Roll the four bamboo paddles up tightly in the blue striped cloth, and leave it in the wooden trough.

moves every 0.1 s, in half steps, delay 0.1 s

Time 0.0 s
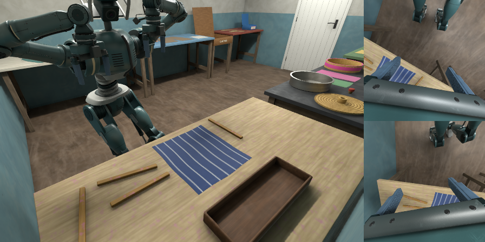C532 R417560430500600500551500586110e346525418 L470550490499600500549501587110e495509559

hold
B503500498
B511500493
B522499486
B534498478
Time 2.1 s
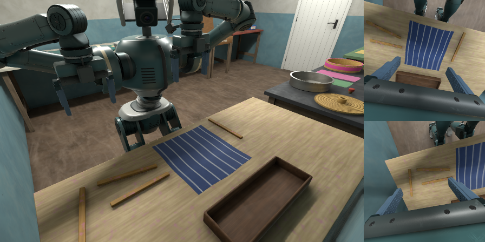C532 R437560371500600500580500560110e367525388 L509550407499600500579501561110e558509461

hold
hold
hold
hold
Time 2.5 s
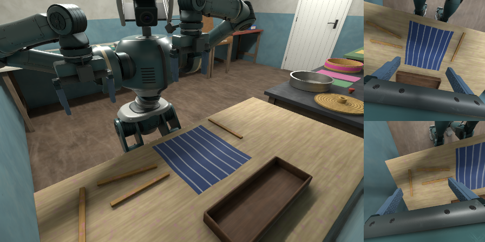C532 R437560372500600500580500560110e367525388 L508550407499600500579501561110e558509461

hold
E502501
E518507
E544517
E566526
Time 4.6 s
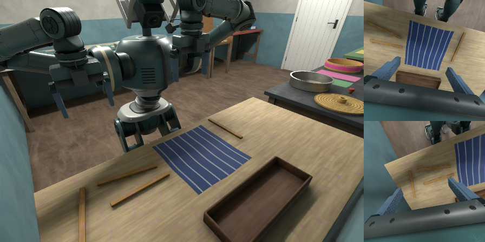C532 R436563369504600502588496548110e364529389 L509550407499600500579501561110e558509461

R490522482507532492500e485532502
R491526480508536491500e485538502
R495528478509538489500e488540500
R499532478511540490500e490544497
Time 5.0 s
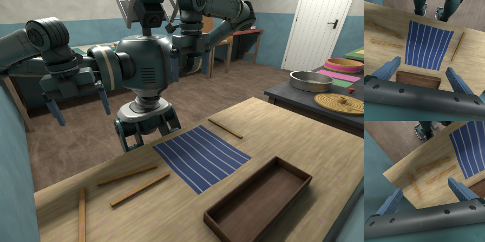C532 R434567366510599505595489528110e362534389 L509550407499600500579501561110e558509461

R503538480512542491500e495550492
R509544482514542492500e500552488
R518546483516540493500e502552485
R524546484516538493500e512550479
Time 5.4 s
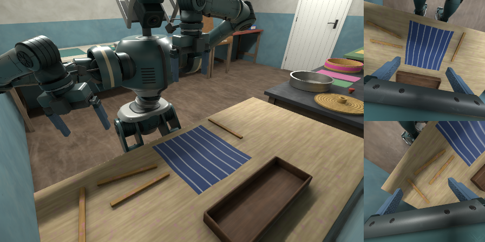C532 R435575362519598510598482497110e361544388 L508550407499600500579501561110e558509461

R531548488516536496500e515554479
R538548491517536499500e523548474 Le498498499
R546546493516534500500e531540468
R555546494515534502500e538538465
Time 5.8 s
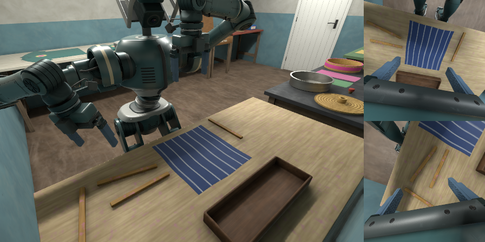C532 R443586359525595517593482467110e365557382 L508550407499600500579501561110e558509461

R559546499515530507500e544534461
R558540500511526509500e546522463
R559534503508524510500e548512464
R556532504505522510500e546506467
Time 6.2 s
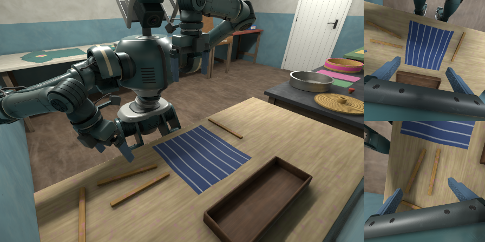C532 R456594359523595520585490448110e375562374 L509550407499600500579501561110e558509461

R553530504503522514500e551498466
R550526502498520515500e550490467
R547522500496518514500e548484471
R539518501493518515500e546480474
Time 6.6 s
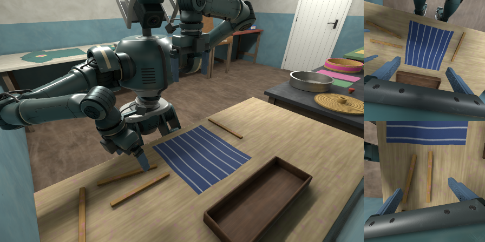C532 R466600360516597517577499437110e385561367 L509550407499600500579501561110e558509461

R534516497492518514500e544478478
R530514497492516514500e542480481
R524510496490514513500e535476484
R518508494488512512500e531478488
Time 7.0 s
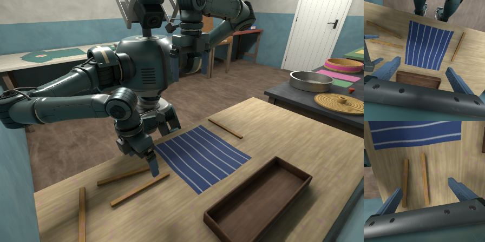C532 R472602359508599511570502429110e392557363 L508550407499600500579501561110e558510461

R514506492489512510500e525480490
R511504490490510508500e523478493 Le500496500
R507504492491508506500e519480495
R506502494495506504500e514486497
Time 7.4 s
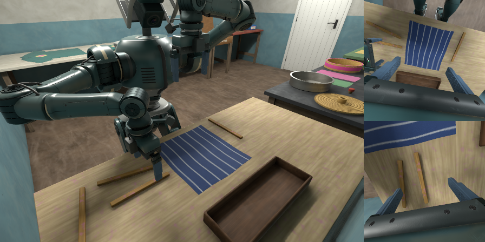C532 R475604357501600502563500423110e399552361 L509550407499600500579501561110e558509461

R504502498496504502500e508490498
R501500498e503496499
R500500500
hold
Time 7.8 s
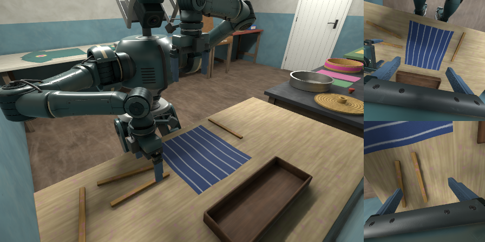C532 R475604357500600500562500421110e400551361 L508550407499600500579501561110e558509461

hold
R498514503500500500460
R495532509500502500460
R492558514500502500460
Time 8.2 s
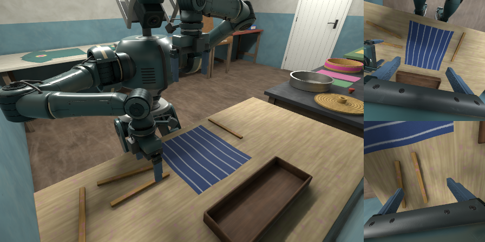C532 R475606357500600500562500421100e400551361 L509550407499600500579501561110e558509461

R490572517500502500460
R490566517502502501460
R493546512500502500467
R497522505
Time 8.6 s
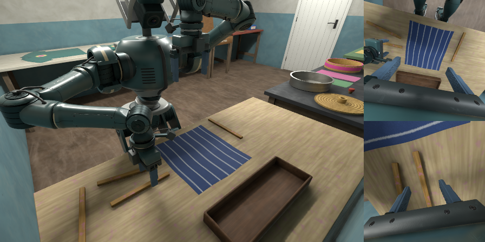C532 R473619361500600500560500420059e398557361 L509550407499600500579501561110e558509461

R499508502
R500500500
hold
hold
R497504498
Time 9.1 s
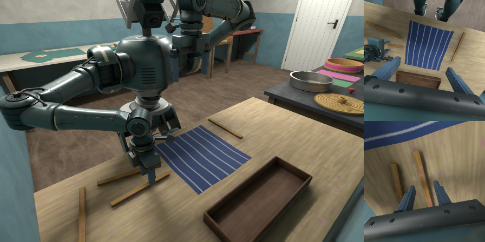C532 R473620361500600500560500420044e398557361 L509550407499600500579501561110e558509461

R494510494
R487520490
R484524488
R481526489
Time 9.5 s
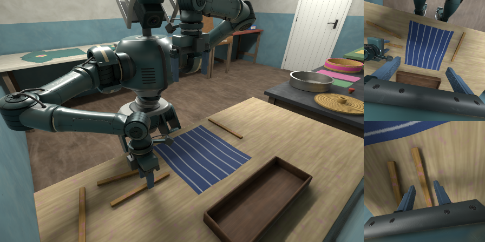C532 R471623359500600500560500420044e397558362 L509550407499600500579501561110e558509461

R484524488
R486520489
R490516494
R495508497
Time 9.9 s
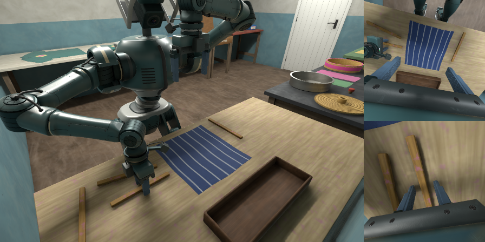C532 R468628357500600500560500420044e394559363 L509550407499600500579501561110e558509461

hold
hold
R500500500
R500502500
R500504500
R500508500
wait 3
R500506500501500498460 L508514510500500500460
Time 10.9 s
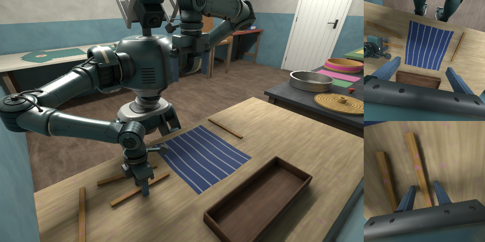C532 R468628357500600500560500420044e394559363 L508550407499600500579501561110e558509461

R500502500501500498460 L519532523500500500460
R500500500500500500460 L537560543500500500460
R500498500 L549580562500500500460
L558596575500500500460
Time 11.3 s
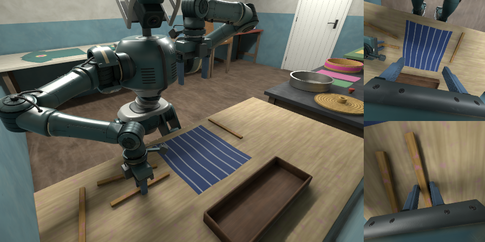C532 R468628357500600500560500420022e394559363 L512557412499600500579501561087e564512465

R502496501 L560600579501500498466e568548569
R502490501 L559602576e562548575
R502480501 L556602574
R511462509 L552604572
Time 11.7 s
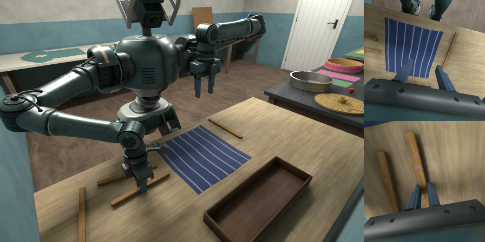C532 R468627357500600500560500420016e394559363 L524577427500600500579500561051e578522479

R526450518 L552604569
R551446536e547480484 L551604566
R572454551e571480480 L550604563500498500500
R593468566 L547600561e515556579
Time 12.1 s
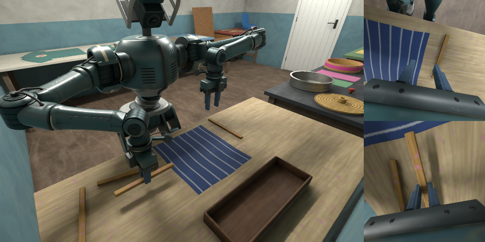C532 R473618361500600500560500420016e398556361 L535599442500600500579500561044e587536495

R604484575 L545592558e510550581
R613494580 L534570544e504538563
R614498581 L522548530e502524543
R610504581 L511522513
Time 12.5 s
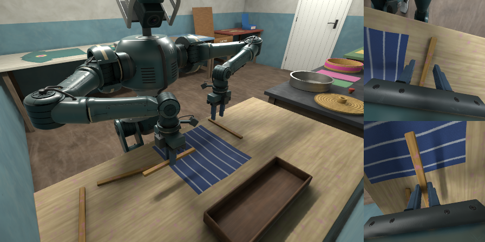C532 R497614378500600500560500420016e428554358 L544619454500600500578500562044e589548512

R604508575
R590518564501500498500
R576522553
R552522538
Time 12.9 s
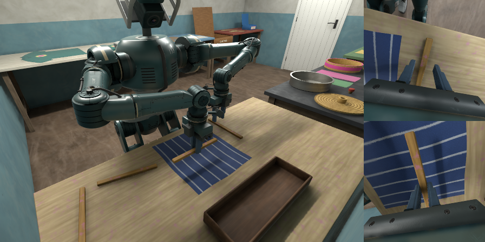C532 R515616391500600500560500420016e446556362 L545621455500600500578500562044e589548513

R532516524 L500500500
R515508509
hold
R500500500
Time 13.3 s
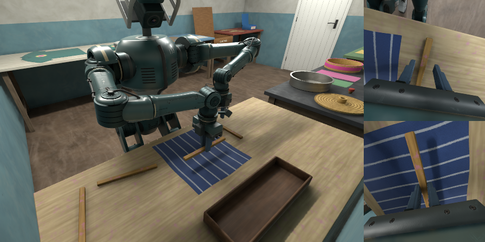C532 R523619397500600500560500420016e455558366 L545621455500600500578500562044e589548513

hold
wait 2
R500512500 L504506493
R500524500 L508512486
R498534499 L513518478
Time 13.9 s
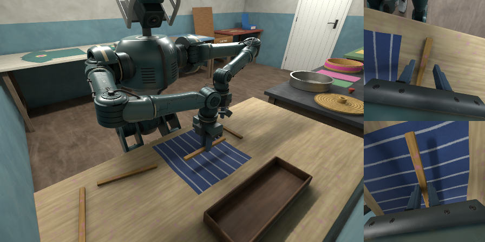C532 R523620397500600500560500420016e455559366 L545621455500600500578500562044e589548512

R499536497 L517522475
R501530498 L519526472
R502520501 L519526472
R500508500 L515522476
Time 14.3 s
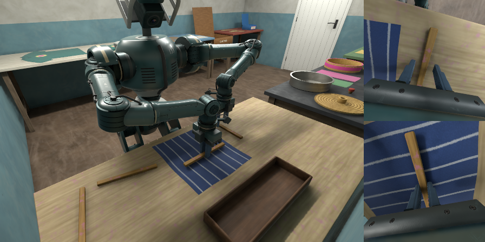C532 R523627397500600500560500420016e455563366 L549626449500600500578500562044e590550507

L510514483
L505508491
R500500500
L504504498500498500500
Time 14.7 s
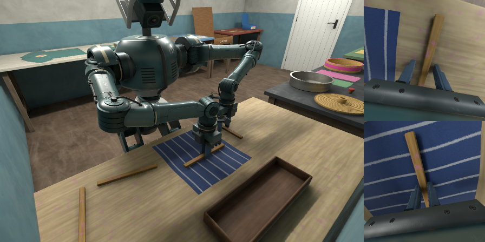C532 R523628397500600500560500420016e455563366 L551629447500600500578500562044e590551506

hold
hold
R501500498500500500510 L504502498498498499460
R501500498500500500507 L504500498498498499460
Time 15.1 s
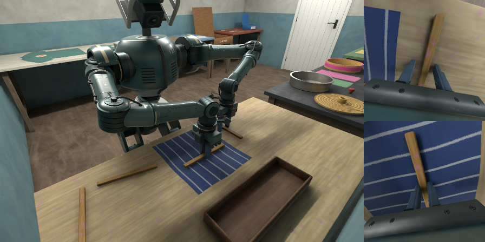C532 R523628397500600500560500420016e455563366 L551629447499600500578500562044e590551506

L501498498498500499460
R500498500 L498498499500500500466
R499490502
R500478500 L500496500
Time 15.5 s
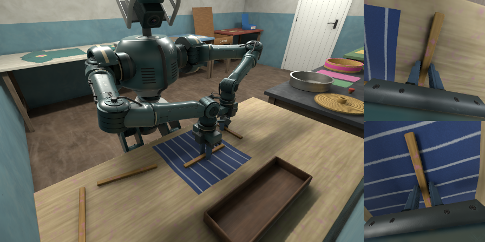C532 R523628396500600500560500420023e455563366 L551628446500600500578500563017e590551506

R497462498 L500488500
R487454494 L498476499500498500500
R462460489500504500500 L489460487500486500500
R434476478500506500500 L478446470500468500500
